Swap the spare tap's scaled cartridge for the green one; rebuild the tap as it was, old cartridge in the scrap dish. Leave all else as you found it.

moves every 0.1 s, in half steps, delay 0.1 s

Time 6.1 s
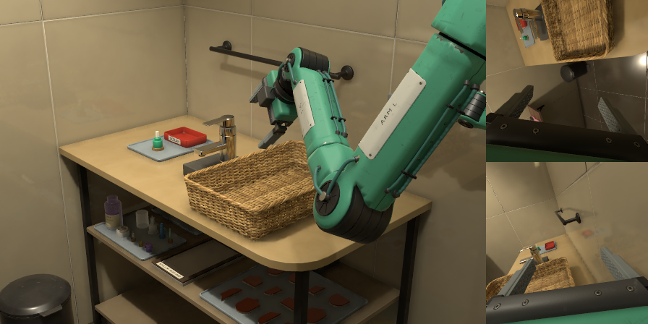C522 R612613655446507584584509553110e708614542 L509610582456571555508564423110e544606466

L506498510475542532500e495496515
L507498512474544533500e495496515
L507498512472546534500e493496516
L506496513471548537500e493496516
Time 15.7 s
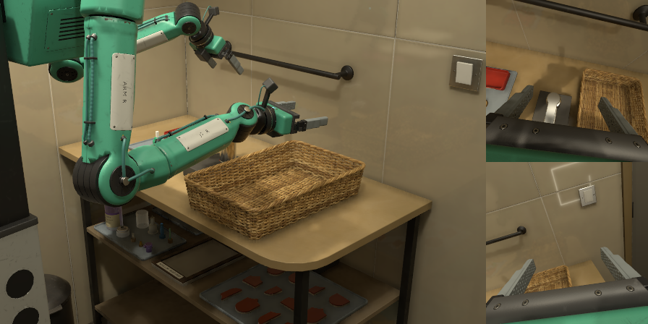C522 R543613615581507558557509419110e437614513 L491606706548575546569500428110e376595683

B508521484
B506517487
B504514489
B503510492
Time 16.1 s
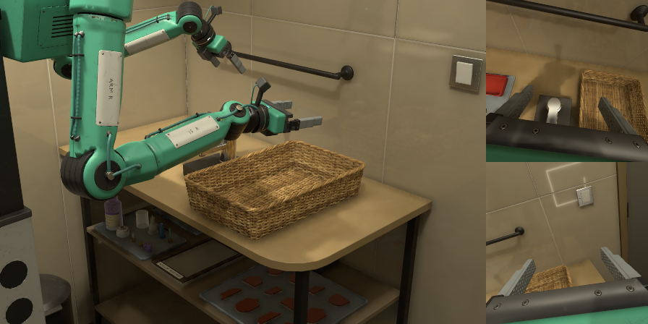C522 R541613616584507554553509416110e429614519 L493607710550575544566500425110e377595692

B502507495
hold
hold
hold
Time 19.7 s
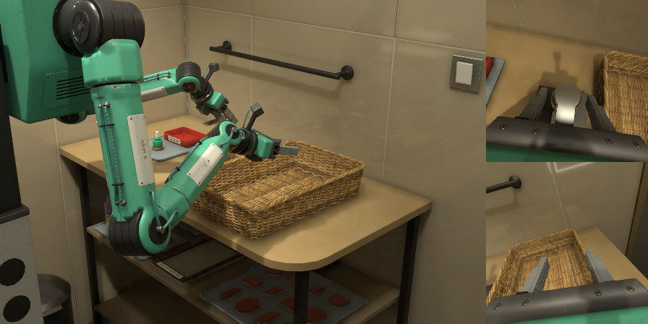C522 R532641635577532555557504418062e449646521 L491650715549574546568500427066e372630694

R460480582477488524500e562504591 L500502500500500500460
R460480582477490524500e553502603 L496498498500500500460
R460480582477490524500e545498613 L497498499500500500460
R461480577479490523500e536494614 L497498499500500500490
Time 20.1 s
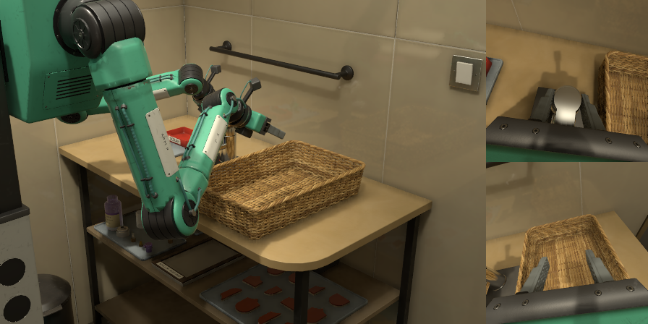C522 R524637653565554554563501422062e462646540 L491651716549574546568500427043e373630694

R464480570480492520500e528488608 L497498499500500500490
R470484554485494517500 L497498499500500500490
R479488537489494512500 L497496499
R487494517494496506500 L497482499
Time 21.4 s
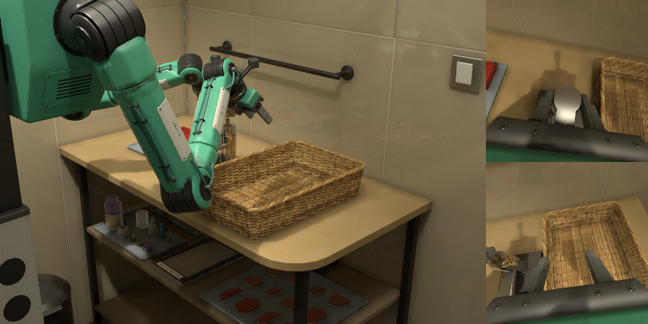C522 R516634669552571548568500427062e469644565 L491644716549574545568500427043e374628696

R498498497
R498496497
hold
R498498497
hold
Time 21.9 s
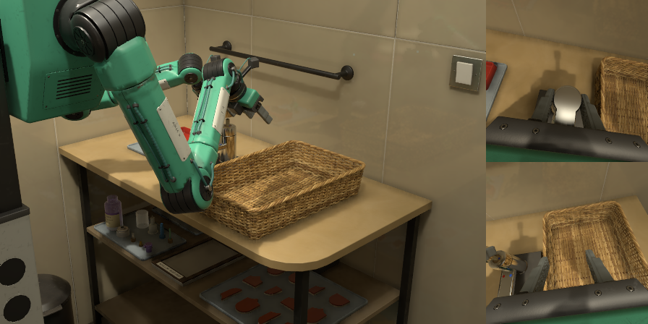C522 R516634669552571548568500427062e469644565 L491644716549574545568500427043e374628696

hold
L483496518
L465496538e470498516
L449496558e451496524
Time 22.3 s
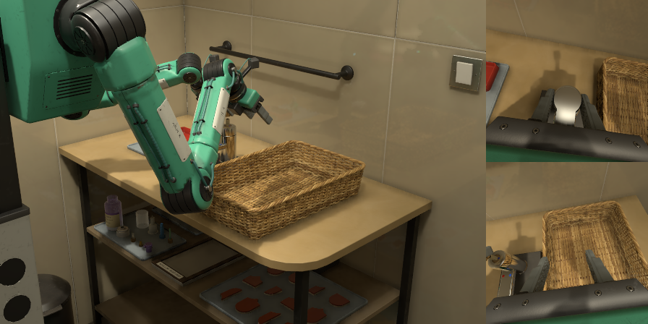C522 R516634668552571548568500427062e469644565 L489644719549574546568500427043e373628697

L440500571e443492529
L436516575e437492528
L441532568e439496520
L454558555
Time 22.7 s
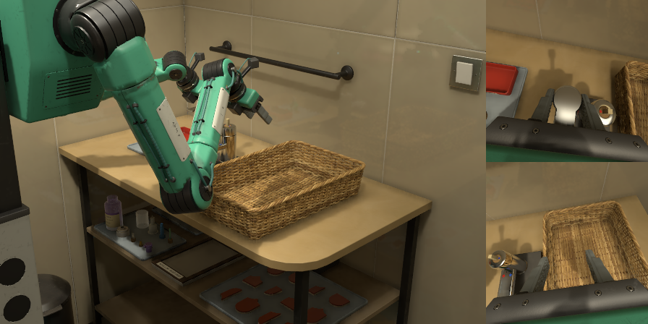C522 R515634669552571548568500427062e469644565 L475648736549574545568500427043e357627703

L469580536
L479592523
L486596516
L489598512e498520475
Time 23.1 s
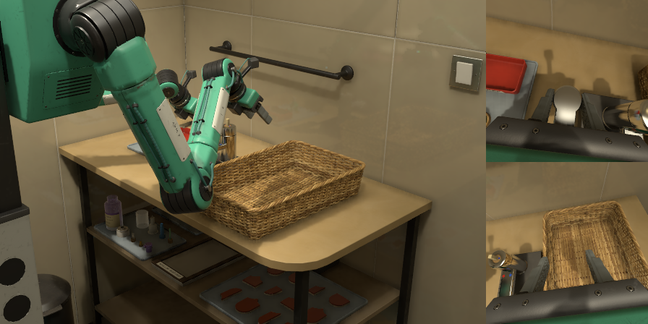C522 R516634669552571548568500427062e469644565 L470664742549574545568500427043e351628702

L489596512
R499498498 L489586509
L493576507
L495556503
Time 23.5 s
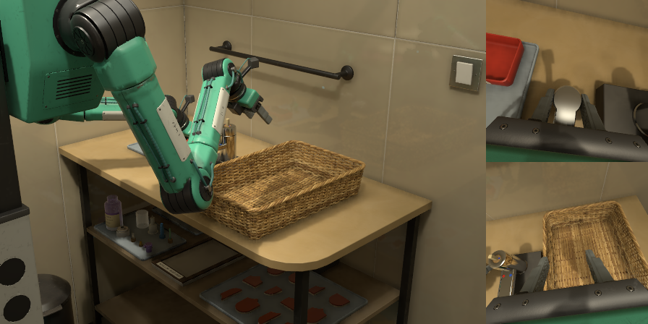C522 R516634669552571548568500427062e469644565 L468685745549574545568500427043e351632698

L497538499
L498518497
L499502498500500500523
L499498498
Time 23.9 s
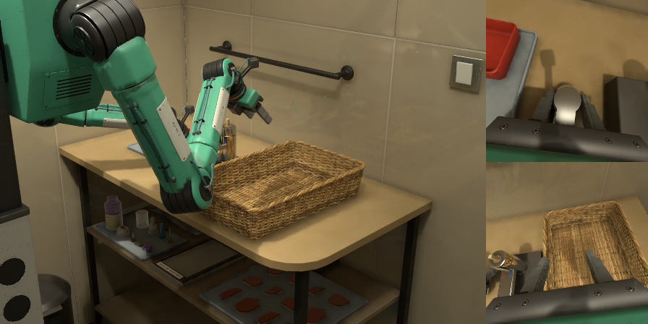C522 R516634669552571548568500427062e469644565 L468693745549574545568500426043e352633696

L499498498
hold
L499494498
L497474495
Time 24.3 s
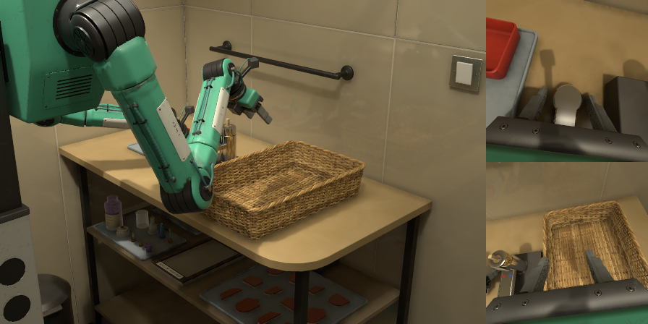C522 R516634669552571548568500427062e469644565 L468693745549574545568500426066e352633696

R498498497499500503500 L495450492500500500510e487496506
R496504493495504508500 L491424486e480494510
R493510488491506513500 L487410480500502500500
R488516484485510521500 L486404471502506499500
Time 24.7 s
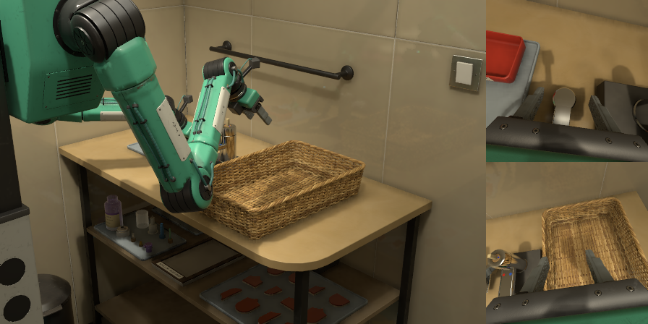C522 R515635668550574545567501426062e469644566 L467680743549574545568500426076e349632697

R484520479481512526500 L487406464502508499500
R484522479480512529500e490494537 L487410456501508497500e478488514
R485522476480512529500e488494538 L493410452501510497532e488490510
R483522477480512529500 L509418443502510499500
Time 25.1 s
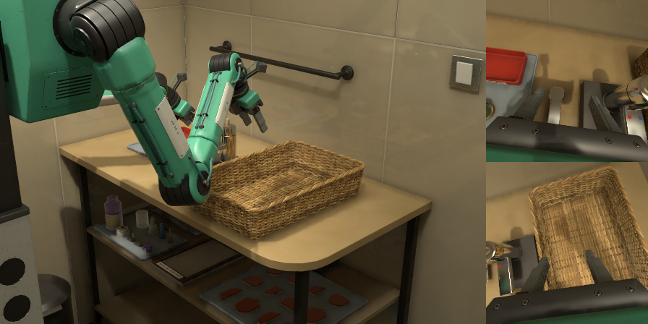C522 R512639664537588531560503420062e467643572 L464660735553573543564499423076e342629701

R483520477482514528500 L526428436502510499500
R487516482484512524500 L536452442502510499500
R490512485486508518500 L537472453502508499500
R489506490491506515500e556482491 L536482456501506497500
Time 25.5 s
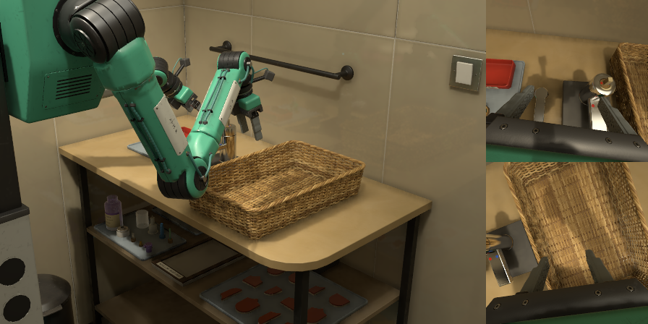C522 R509644660520597515551503414062e466641580 L471647722557572540557500418108e348628703

R487510487489506516500e626458452 L542482454501506497500
R488518477483510522500e642442448 L556486446502508499500
R491518475483512525500e601448469 L556498450502506499500
R491512482487508520500e559464484 L541514474502504499500
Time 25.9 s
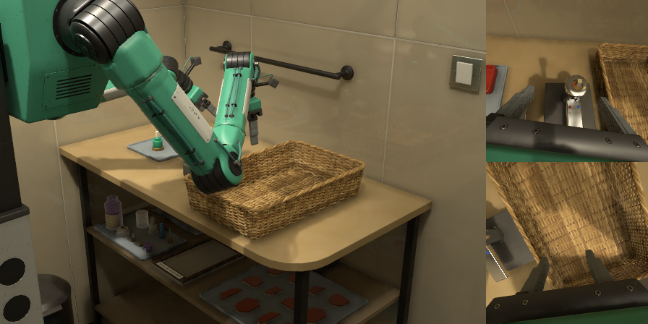C522 R506647657506600503545500411062e490632571 L482645712560571538553500415108e359630699

R489506490493504511500e531478492 L520520494
R492500495497502507500e512490497
hold
R499498498 L497498499
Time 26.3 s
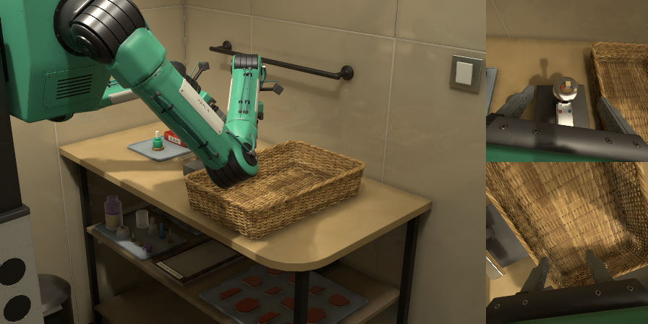C522 R505648656500600500543500410062e494629570 L485647712560571537552500415108e361630698

hold
hold
hold
R498498501
hold
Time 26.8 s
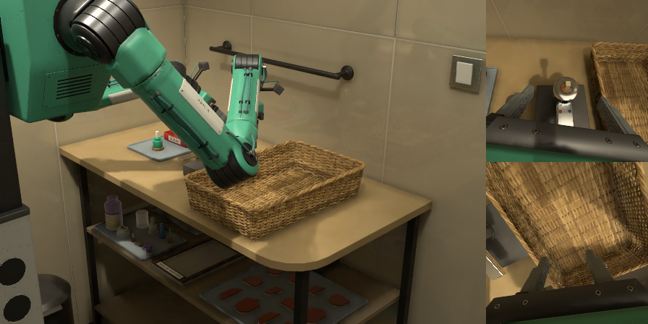C522 R505648656500600500543500410062e494629570 L485648712560571537552500415108e361630698

hold
hold
R499498498502544499500e499502503 L508512505500500500468
R499498498501590497500e499502503 L516528511
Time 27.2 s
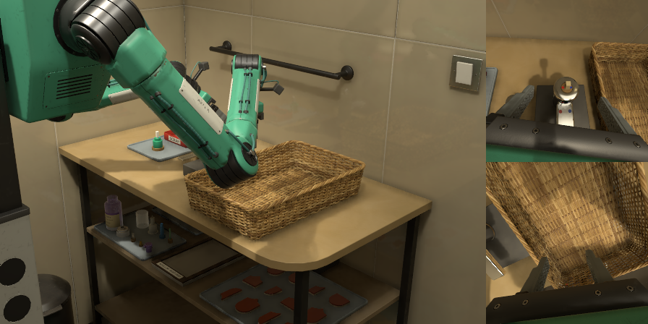C522 R505648656500600500540500408062e494629570 L485648712560571537552500415106e361630698

R499498498499606498500e500498504 L523536514
R497498499500606500500e500496504 L526536515
R497498499500608500500e502498503 L522530512
R499498498500606500500e502498503 L515522509
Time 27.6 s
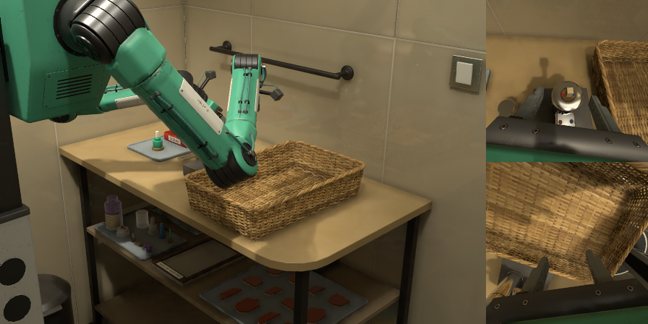C522 R505648656500600500453500412062e494629570 L491657715560571537552500415076e365630697

R499498498500606500500e502498503 L508510505
R499498498499608498500e502498503 L502500499499500498460
R498498497499606498500e502498503 L497498499499500498460
R497498499500606500500e501498502 L497498499500500500460
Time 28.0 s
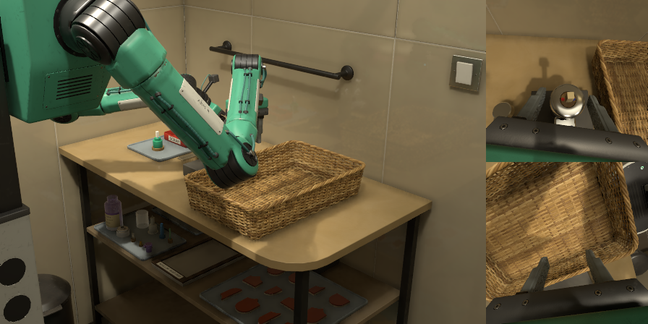C522 R505648656500600500407500463062e494629570 L492658716560571537552499415059e366630696

R497498499500606500500e499498503 L498498501501498502460
R497498499500608500500e499500503 L498498501500498500490
R499498498499606498500e501500502 L498498501502500499490
R499498498499606498500e502498503 L498496501503500501490
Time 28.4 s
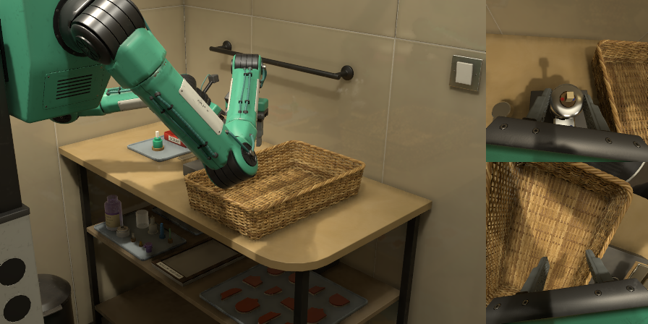C522 R505648656500600500414500550062e494629570 L492658716561571537552499415052e366631696

R500498500500606500500e501498502 L498486501
R497498499502606499500e501500502 L498472501
R496498498501606497500e501500502 L497452499
R499498498500606500500e499498503 L497444499500500500500
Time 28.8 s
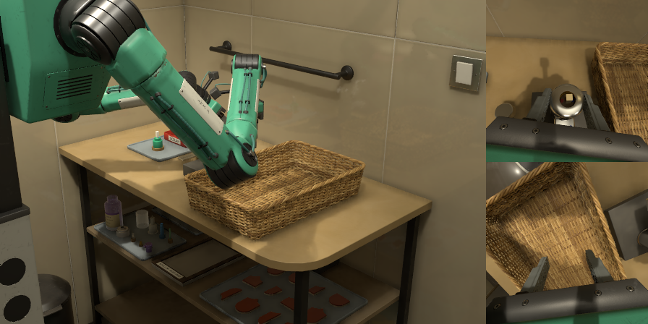C522 R505648656500600500476500597062e494629570 L492653716560570537552500415052e366630698

R499498498500606500500e499498503 L497448499
R497498499500606500500e499500503 L499456498
R497498499500608500500e502500503 L499472498
R499498498499608498500e502498503
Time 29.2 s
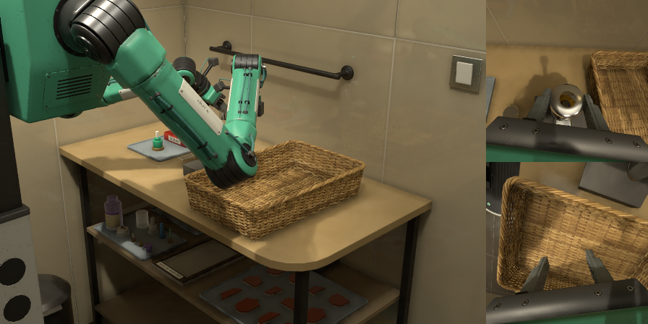C522 R505648656500600500545500589062e494629570 L492644716560571537552500415052e368627700

R499498498499606498500e501498502
R497498499502600499500e501498502
R497498499502562499500
R499498498
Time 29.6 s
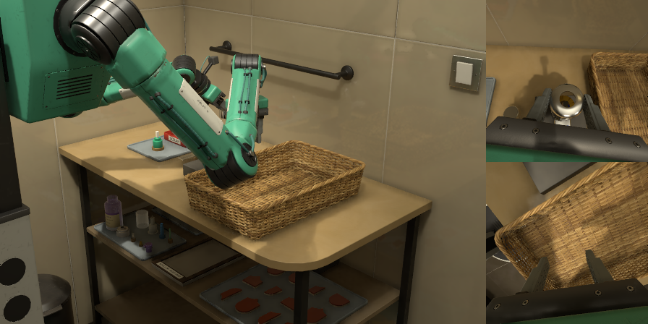C522 R505648656500600500594500535062e494629570 L492644716560571537552500415052e368627700

R499498498500502500500
hold
L494498499
L474498504500498500500
L450498510500496500500
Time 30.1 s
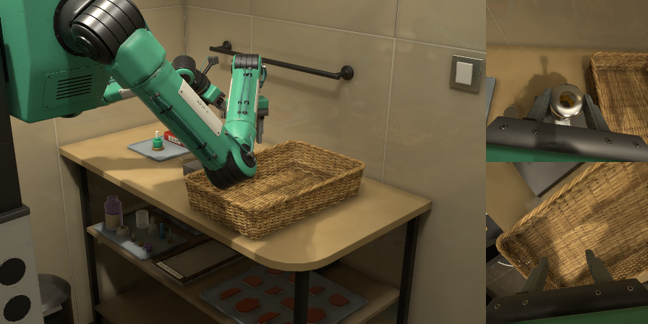C522 R505648656500600500595500532062e493629571 L492644716560571537552500415052e368627700

L424498515500494500500e437508504
L407500518500492500500e421508505
L400502521500492500500e411502509
L400504521500492500500e408496508
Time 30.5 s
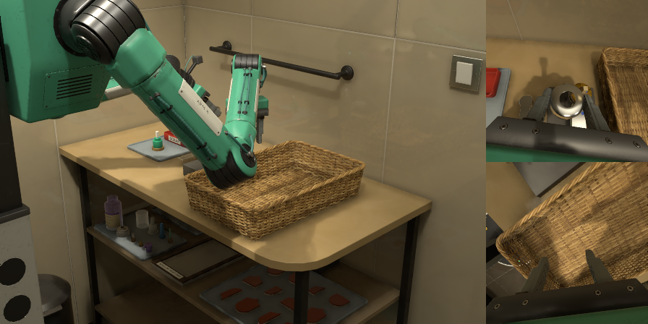C522 R505648656500600500595500532062e493629570 L477644720559571540556500417052e354629701

L406518519500490500500e410496500
L411538516500490500500e414498491
L426560511500492500500e424502481
R498498501 L442578506500494500500e444508474
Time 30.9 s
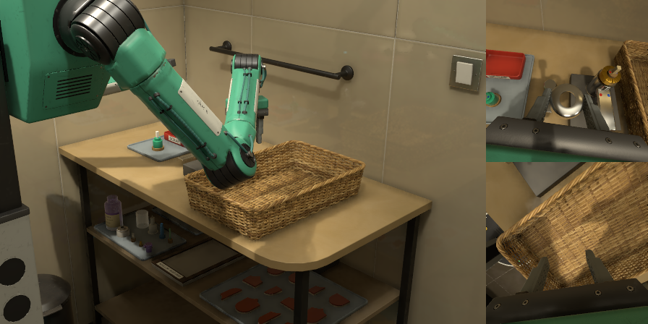C522 R505648656500600500595500532062e493630571 L456649724556571544562500421052e333628701

R494498520500496500500 L459588502500494500500
R487498546500494500500 L468594499500494500500
R482496573500490500500e499476567 L470596498500494500500
R477494588500488500500 L470594498500494500500
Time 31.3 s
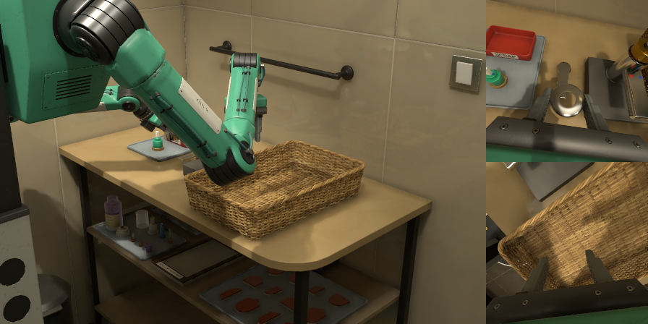C522 R504648661500600500594500534062e493629575 L446668725554571546565500424052e323630695

R474492594500486500500 L473586498
R473494595502486499500 L480576498500498500500e495518470
R475494596502486499500 L489556497500498500500e503516475
R475494596502486499500 L496536498
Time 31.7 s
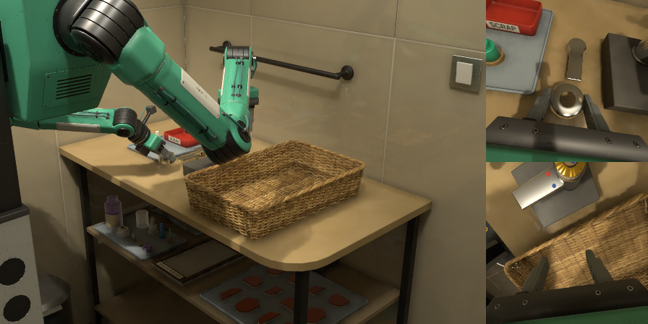C522 R498647684500600500590500544062e489620598 L440689725552571547568499426052e320634686

R475492596502486499500 L499516498
R475494596502486499500 L499506498500500500524
R477500590502490499500 L499502498500500500500
R477508580502494499500
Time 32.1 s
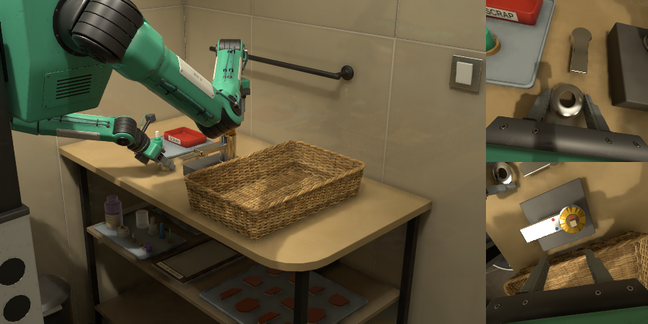C522 R493646703500600499585500553062e484611612 L440692725552571548568500427054e320635686

R485520547503496501500
R496530517e491488515
R502524499e500498504
L501496497
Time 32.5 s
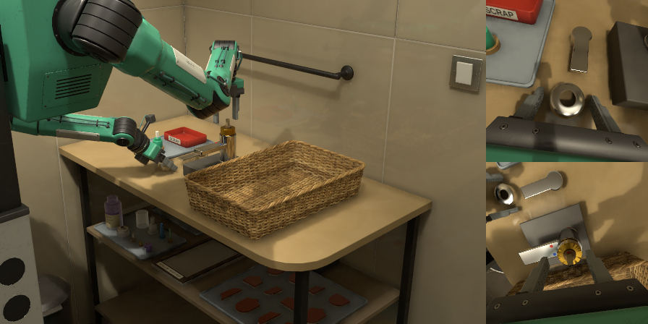C522 R490652715500600500583500556062e479604622 L440693725552571548568500427076e320635685

R501498497500500500500 L498480497
L494458494
L490436495
R500498496 L487422494
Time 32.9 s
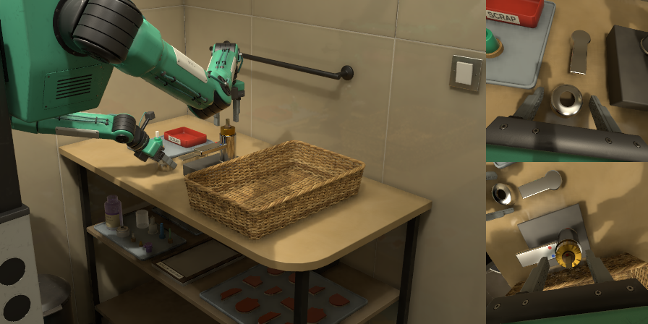C522 R490652715500600500583500556062e479604622 L439689724552571548568500427076e319634687

L486418504e484478527
L488426510e485478526
L490446511e491480523
L493462511e495484518
